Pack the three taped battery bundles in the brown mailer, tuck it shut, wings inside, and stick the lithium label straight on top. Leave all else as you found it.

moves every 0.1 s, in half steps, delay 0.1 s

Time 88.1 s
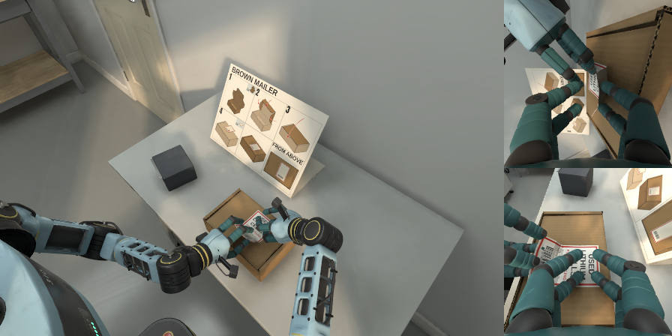C551 R500685357446564555571499571012t519486631i519514631m481512630r481486631e505654255 L484680347564542564470591470026t519525631i519483630m481483630r481523631e385683344

Rm500513504 L499494498t500501500i500501500m500501500r500500499
Rr500499500 L500492500t500502500i500499500m500499500r500502500
Rm500514504 L501492502t500504500i500497500m500497500r500504500
Lt500510500i500486501m500486501r500510500
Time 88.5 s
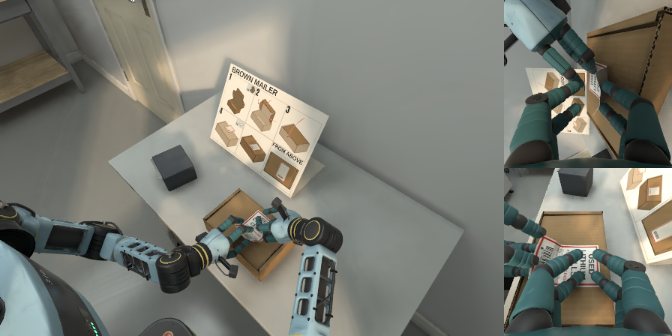C551 R500685357446564555571499571012t519486631i519514631m481512630r481487631e505654255 L484680347564542564470591470029t519527631i519482630m481482630r481526631e385683344

Lt500521499i500477501m500477501r500521499
Rm500515504 Lt500523499i500479501m500479501r500522498
Lt500520498i500485500m500485500r500520498
Rm500514504 Lt500512498r500513498
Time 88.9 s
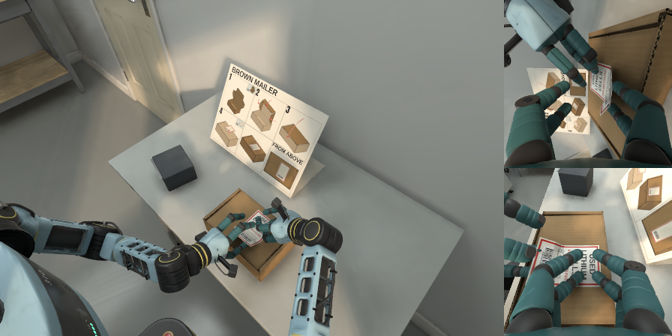C551 R500685357446564555571499571012t519486631i519514631m481514630r481486631e505654255 L484679347564542564470591470065t519545631i519464631m481464631r481542631e385683344

hold
Lt500497501i500503500m500503500r500494501
L497504499t500487501i500516499m500516499r500479501
Rm500514505 L493502495t500478500i500528496m500527496r500467498
